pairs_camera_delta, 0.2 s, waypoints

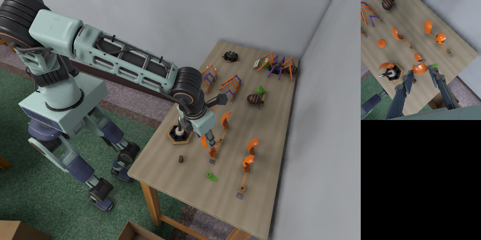R 83 61 708, 25 49 84, 60 60 -53, 48. Base. Camera 1569, 1 -65 -76

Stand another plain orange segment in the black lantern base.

position x=-33 y=-25 z=+12 rotation rx=+0.7 ry=-12.8 rz=-13.4 grip=-6 | base forward=+0 left=+0 turn_left=+0.0
